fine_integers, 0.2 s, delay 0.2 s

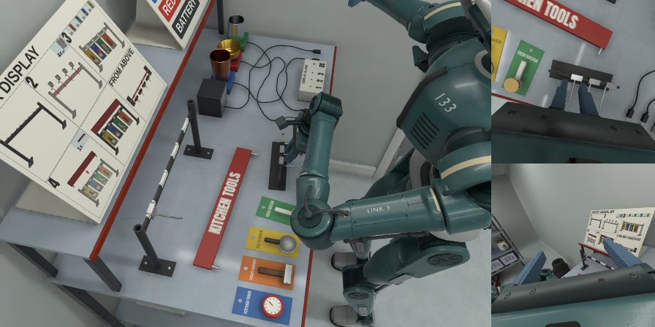R 368 -78 570, 64 76 -7, 76 -64 0, 110. L 395 -29 98, 33 2 -94, 7 -100 0, 22. Base. Camera 419 626 954, 9 -57 -81, -99 -16 0
36786,-7835,56971,-17712,-8190,-16487,11000,39499,-2922,9837,-30859,-1087,-5236,2206,0,0,0

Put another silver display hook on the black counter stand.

36790,-7819,56967,-17711,-8191,-16486,11000,38908,-3420,9547,-30873,-1081,-5214,2206,-1,1,0
